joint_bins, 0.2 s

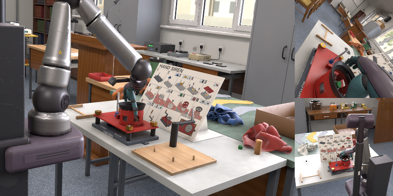R joints -33 15 -52 125 75 65 -139, 432 61 116, 24 14 -96, 31 92 22, 96, tips 14 -17 120, 21 111 120, 4 112 120, -12 111 117, -28 108 100. Torso joints 590. Base. Camera -405 -1067 489, 61 75 -23, 78 -61 8

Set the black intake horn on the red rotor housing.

128 128 128 128 128 128 128 255 126 128 128 129 131 127 128 128 128 128 132 127 127 131 126 128 128 128 128
